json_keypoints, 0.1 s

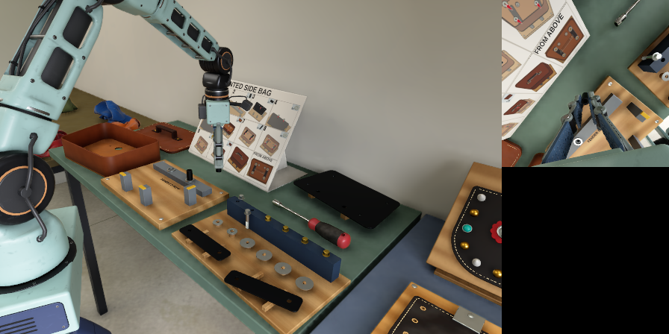R 464 309 91, 0 1 -100, -25 -97 -1, 15. Base. Camera 194 -549 477, 36 83 -41, 92 -39 2
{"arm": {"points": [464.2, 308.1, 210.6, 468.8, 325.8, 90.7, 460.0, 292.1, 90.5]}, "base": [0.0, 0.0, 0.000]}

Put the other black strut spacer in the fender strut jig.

{"arm": {"points": [424.8, 338.7, 223.6, 428.9, 348.8, 103.7, 421.5, 330.2, 103.6]}}
